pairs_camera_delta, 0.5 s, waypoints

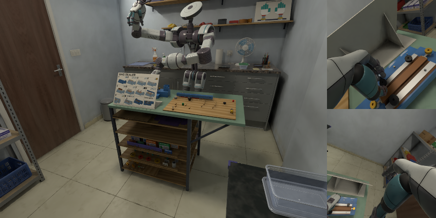R -247 -787 1526, 4 91 41, -63 34 -70, 119, tips 21 -14 152, 30 130 154, 6 130 155. L -104 -223 1664, 4 91 42, 54 -37 75, 24, tips 21 -36 153, 34 -80 154, 9 -80 154. Base. Camera 1395, -4 -91 -41

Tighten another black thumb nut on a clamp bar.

R: position x=-1 y=+1 z=+0 thumb thumb_x=+0 thumb_y=+0 thumb_z=+0 | L: position x=-2 y=+1 z=+1 rotation rx=-2.5 ry=-29.5 rz=-14.0 grip=+1 thumb thumb_x=+0 thumb_y=+0 thumb_z=+0 index index_x=+0 index_y=+0 index_z=+0 middle middle_x=+0 middle_y=+0 middle_z=+0 | base forward=+0 left=+0 turn_left=+0.0
